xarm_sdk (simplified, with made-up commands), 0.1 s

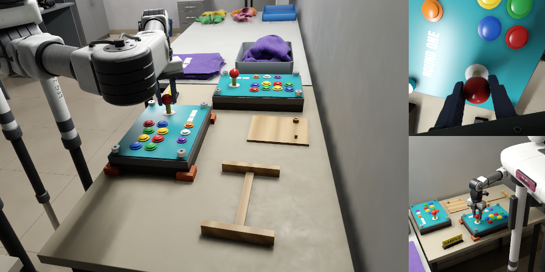R 465 239 100, 0 0 -100, -79 -62 0, 32. Base. Camera 881 -501 480, -32 79 -52, 94 34 -7
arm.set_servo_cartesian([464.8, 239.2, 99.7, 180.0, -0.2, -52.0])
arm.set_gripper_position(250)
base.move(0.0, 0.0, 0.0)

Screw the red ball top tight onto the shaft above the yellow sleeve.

arm.set_servo_cartesian([464.9, 239.4, 98.8, 179.9, -0.2, -51.7])
arm.set_gripper_position(366)
base.move(-0.1, 0.0, 0.0)
